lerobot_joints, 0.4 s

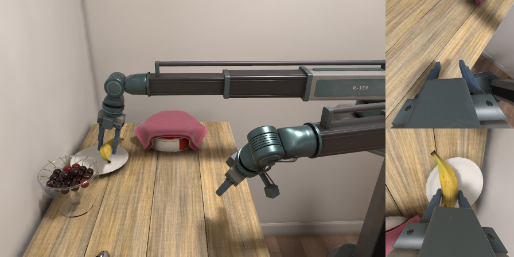R joints 47 223 211 0 -76 -82, 664 -819 932, 16 -17 -97, 57 -79 24, 39. L joints -35 139 174 34 -83 -58, 587 -363 968, -21 -53 -82, -98 7 21, 48. Torso joints 676. Camera 1157 42 1499, -65 -61 -46, -68 73 0
{"right_j1.pos": 46.5, "right_j2.pos": 223.0, "right_j3.pos": 211.3, "right_j4.pos": -0.2, "right_j5.pos": -76.2, "right_j6.pos": -82.4, "right_grip.pos": 49, "left_j1.pos": -34.7, "left_j2.pos": 138.9, "left_j3.pos": 174.1, "left_j4.pos": 34.1, "left_j5.pos": -82.8, "left_j6.pos": -58.4, "left_grip.pos": 59, "t1.pos": 675.8}

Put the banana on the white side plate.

{"right_j1.pos": 47.7, "right_j2.pos": 236.2, "right_j3.pos": 224.6, "right_j4.pos": -0.2, "right_j5.pos": -74.7, "right_j6.pos": -92.1, "right_grip.pos": 45, "left_j1.pos": -36.3, "left_j2.pos": 140.8, "left_j3.pos": 175.8, "left_j4.pos": 34.0, "left_j5.pos": -82.5, "left_j6.pos": -61.0, "left_grip.pos": 59, "t1.pos": 676.4}
